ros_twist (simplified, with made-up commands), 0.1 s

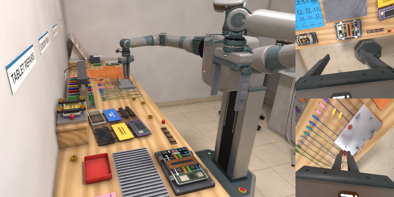R 507 -585 849, 0 0 -100, -85 -52 0, 19. L 372 473 1071, 0 0 -100, 0 -100 0, 128. Base. Camera 829 1059 1361, -27 -88 -39, -96 29 1

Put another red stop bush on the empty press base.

right_twist: {linear: {x: -0.004, y: -0.004, z: -0.086}, angular: {x: 0.00, y: 0.00, z: 0.00}}
right_gripper: {position: 0.011}
left_twist: {linear: {x: 0.000, y: 0.000, z: 0.000}, angular: {x: 0.00, y: 0.00, z: 0.00}}
left_gripper: {position: 0.128}
cmd_vel: {linear: {x: 0.000, y: 0.000}, angular: {z: 0.00}}
